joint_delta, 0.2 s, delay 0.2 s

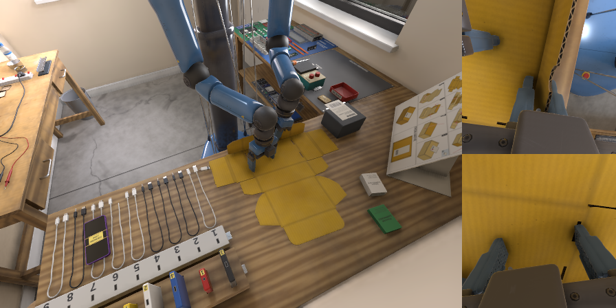R joints -24 9 83 0 -92 11, 458 -46 15, 0 0 -100, 23 -97 0, 90. L joints -21 -6 101 12 -91 -72, 378 54 26, 0 -22 -98, -100 5 -1, 16. Torso joints 732. Base. Camera 882 -307 688, -59 19 -78, 38 92 -6

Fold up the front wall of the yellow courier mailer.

R502499491502507495501 L499506482497505504484 B500500500
